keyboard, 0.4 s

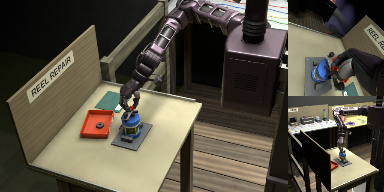R -101 943 1214, 1 100 0, -93 1 -37, 10, tips 12 27 104, 20 48 105, 5 51 105, -9 36 48, -18 35 43. Base. Camera 1075, -3 59 81, 100 6 0

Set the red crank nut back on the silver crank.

> a1 e45 x10 middle 0 -1 -1 ring -1 0 -1
